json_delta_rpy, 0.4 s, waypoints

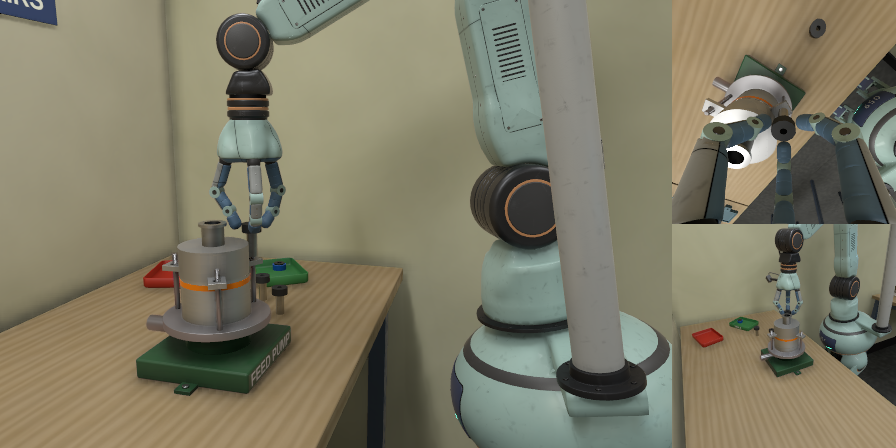R 346 94 202, 0 0 -100, -100 -4 0, 33, tips 0 -25 147, 21 12 147, -21 12 146. Base. Camera 26 799 356, 25 -95 -20, -97 -26 0

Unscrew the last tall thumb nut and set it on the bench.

{"arm": {"position": {"x": 0.0, "y": 0.0, "z": 5.0}, "rotation": {"roll": 0.0, "pitch": 0.0, "yaw": -49.0}, "grip": 0.26, "thumb": {"thumb_x": 0.0, "thumb_y": -2.5, "thumb_z": 0.0}, "index": {"index_x": 3.2, "index_y": 1.7, "index_z": 0.0}, "middle": {"middle_x": -2.6, "middle_y": 1.8, "middle_z": 0.1}}, "base": {"forward": -0.1, "left": 0.2, "turn_left": 0.0}}
